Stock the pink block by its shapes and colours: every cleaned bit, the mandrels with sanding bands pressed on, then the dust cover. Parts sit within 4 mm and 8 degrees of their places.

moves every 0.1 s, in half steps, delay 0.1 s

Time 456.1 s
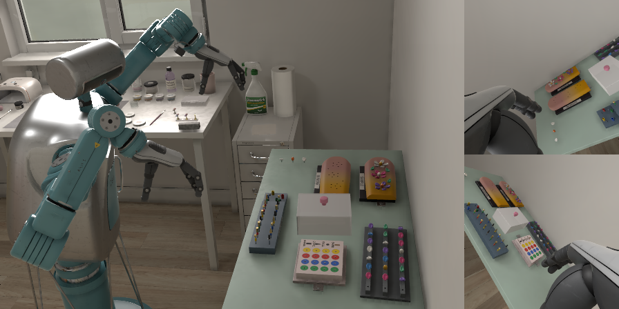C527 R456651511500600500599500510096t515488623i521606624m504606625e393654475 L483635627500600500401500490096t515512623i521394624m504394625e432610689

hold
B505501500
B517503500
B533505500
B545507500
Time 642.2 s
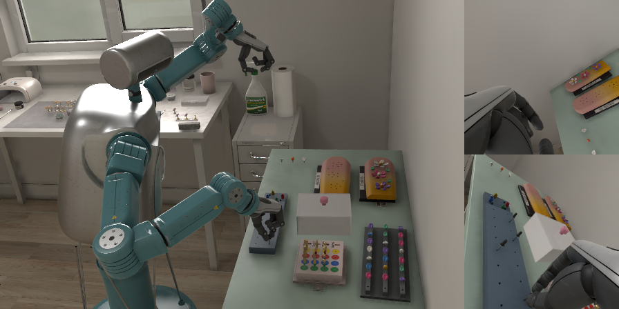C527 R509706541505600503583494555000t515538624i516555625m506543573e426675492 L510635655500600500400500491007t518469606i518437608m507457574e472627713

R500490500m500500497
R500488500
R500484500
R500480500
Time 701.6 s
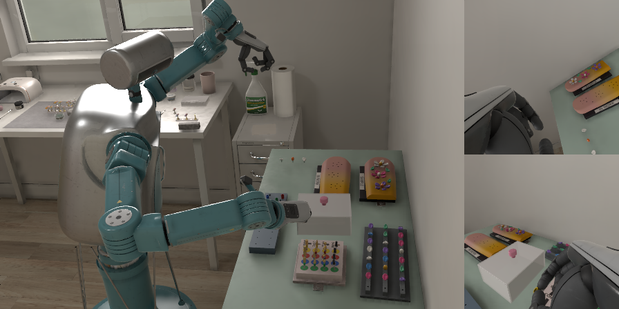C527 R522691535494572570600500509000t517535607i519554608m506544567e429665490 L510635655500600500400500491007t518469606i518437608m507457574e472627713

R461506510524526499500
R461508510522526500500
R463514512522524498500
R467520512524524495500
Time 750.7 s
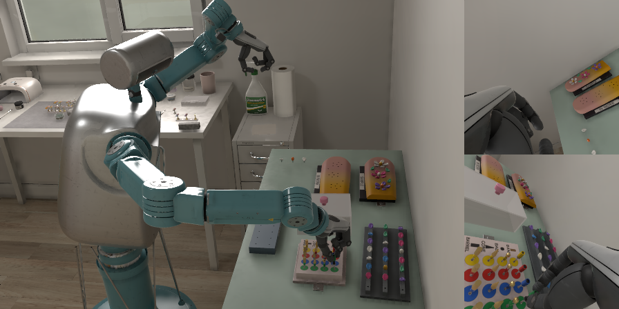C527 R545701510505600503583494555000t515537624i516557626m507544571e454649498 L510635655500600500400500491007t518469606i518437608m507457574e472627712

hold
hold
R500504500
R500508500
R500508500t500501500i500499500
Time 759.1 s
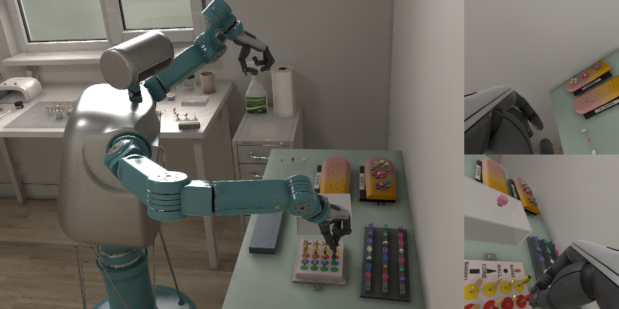C527 R548701521504600503583495555000t512541625i517551626m506544573e457647500 L510635655500600500400500491007t518469606i518437608m507457574e472627712

R500504500t503507498i501494498m501500498
R500508500t503507498i501493498m501500497
R500512500t503505499i500497499m500500497
R498514498t503503500i500499500m500499500
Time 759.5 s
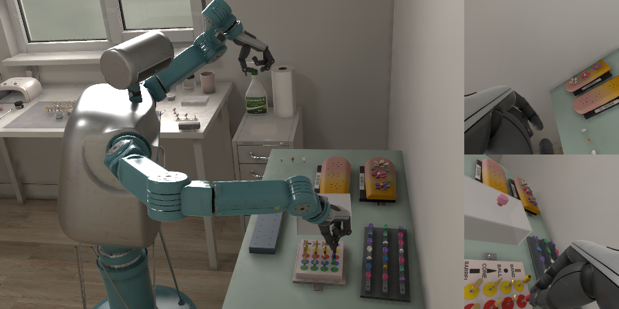C527 R548702521504600503583495555000t512542625i517551625m507544571e457647500 L510635655500600500400500491007t518469606i518437608m507457574e472627712

R498518498t503506498i500495498
R500522498m500500501
R502502500500500500500t502502499i500497499m500500498
R500500498t502500500i500501500m500500499
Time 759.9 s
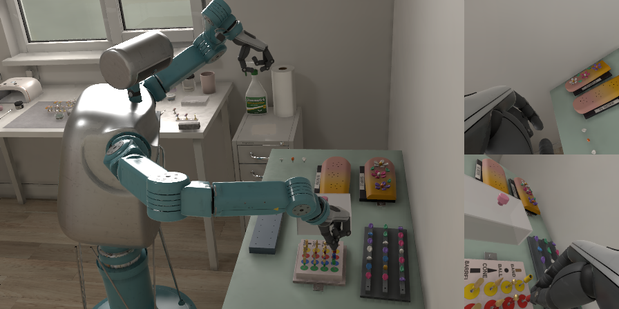C527 R548702521505600503583494555000t513543624i517550625m506543571e457647500 L510635656500600500400500491007t518469606i518437608m507457574e472627713

Ri500501500m500500501
Rm500500503
Rm500500503
hold
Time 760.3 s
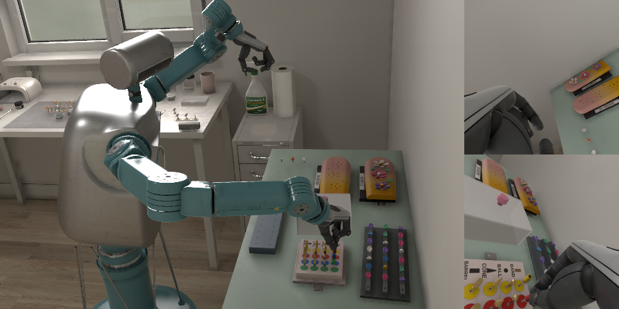C527 R548702521505600503583494555000t513541625i517549625m506543571e456647499 L510635655500600500400500491007t518469606i518437608m507457574e472627713

R498500500500500502500m500500502
R498494500
R502490504
R506490519
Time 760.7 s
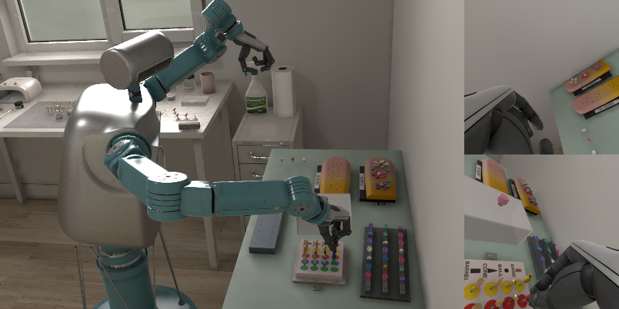C527 R547701521504600503583495555000t513540625i517550625m506543574e457646500 L510635655500600500400500491007t518469606i518437608m507457574e472627712

R509494531
R509500529500502500500
R508504519
R503504512
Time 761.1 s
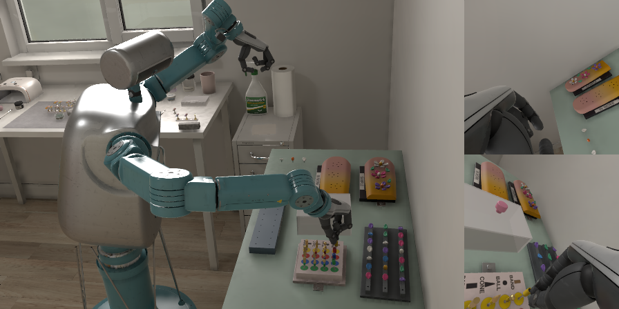C527 R549700526504600503583495555000t513540625i517550625m506543574e458645501 L510635655500600500400500491007t518469606i518437608m507457574e472627712

R500506504
hold
hold
hold
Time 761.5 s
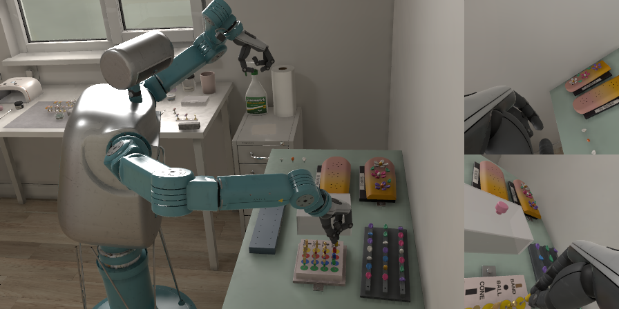C527 R549701527504600503584495555000t513540625i517550625m506543574e459645501 L510635655500600500400500491007t518469606i518437608m507457574e472627712

Rt502503499
R500506500
R500510500i500502500
R500512500
R500512500t502510497i501493497m500500497
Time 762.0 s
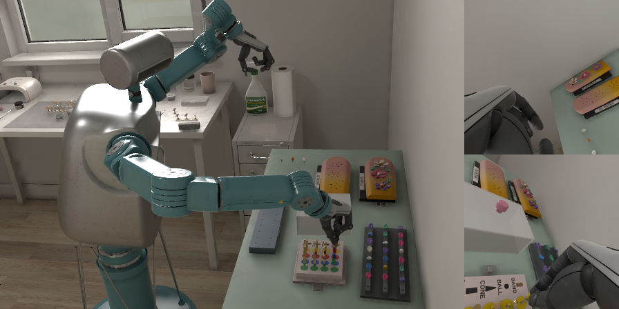C527 R550702527504600503584495555000t513540625i517549625m506543574e459646501 L510635655500600500400500491007t518469606i518437608m507457574e472627712

R500514502
R500516502m500500497
R498516500m500500497
R502502500500500500500t503511497m500500497
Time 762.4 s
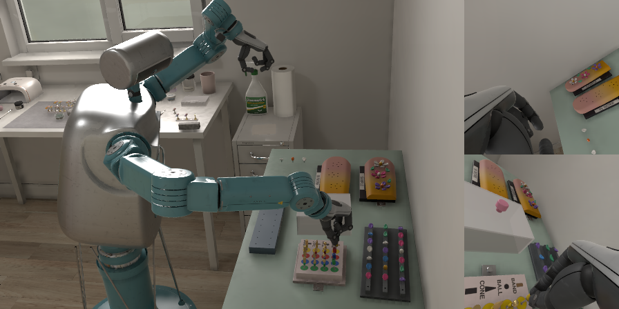C527 R550703527505600503584494554000t513539625i517547624m506543571e459646501 L510635655500600500400500491007t518469606i518437608m507457574e472627712

R500502500
R500502500500500502500m500500497
hold
hold
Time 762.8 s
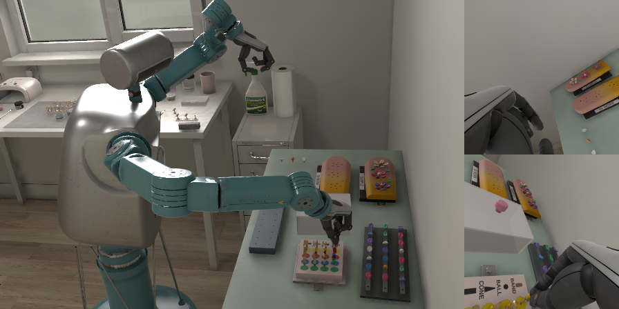C527 R550702527505600503584494554000t512541625i517546624m506543568e459646501 L510635655500600500400500491007t518469606i518437608m507457574e472627713

Rm500501498
R498506500m500501498
R496508500498498500500
R494512501
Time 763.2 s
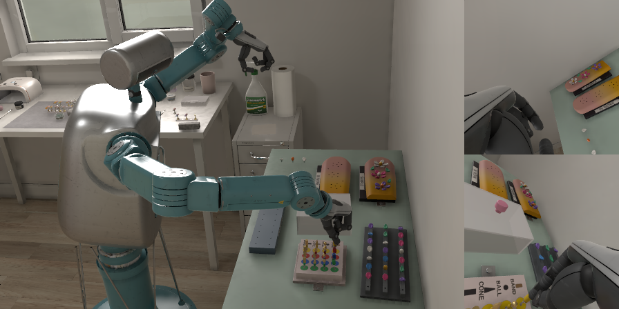C527 R550702527505600503584494555000t509542624i518543623m506544565e459646501 L510635655500600500400500491007t518469606i518437608m507457574e472627713

R496516500
R496522498
R496526498
R496528498
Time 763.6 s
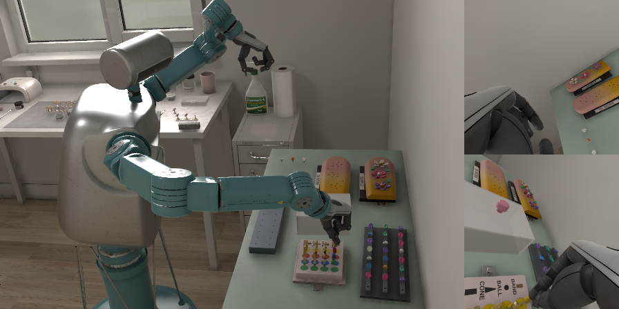C527 R550703528506600503583493555000t508542624i518543623m506544565e459646501 L510635655500600500400500491007t518469606i518437608m507457574e472627713

R502502500500500500500
hold
hold
hold
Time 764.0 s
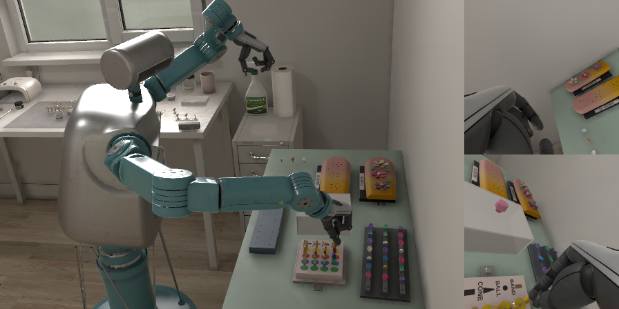C527 R550702528506600503583493555000t508542624i518543623m506544565e459646501 L510635655500600500400500491007t518469606i518437608m507457574e472627712

hold
hold
R500502498
R500492498t508505499i500502501m500500501
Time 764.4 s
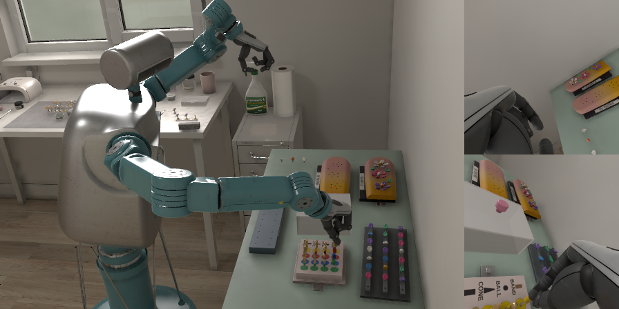C527 R550702528506600503583493555000t508542624i518543623m506544565e459646501 L510635655500600500400500491007t518469606i518437608m507457574e472627712

R500480500500502500500t507494501i498513503m500499504
R500464502500508500500t507483501i497523504m500500506
R498454502500518500500t506480501i497526502m500500506
R499450510500528500500t503485500i498519500m500500506
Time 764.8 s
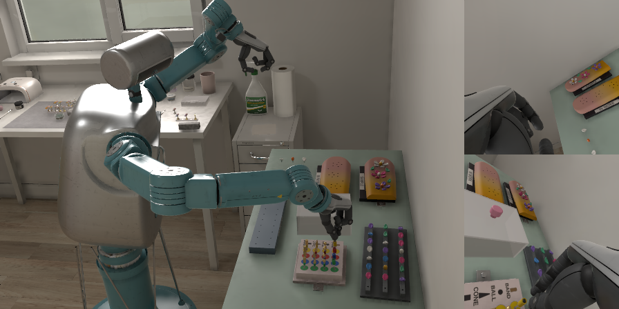C527 R550696528506600503587493549008t514529625i516560628m506544570e457643501 L510635655500600500400500491007t518469606i518437608m507457574e472627712

R500454520500534500500t501493499i499512498
R500468536500538500500i500505499
R497482547500538502500
R495492551502538502500
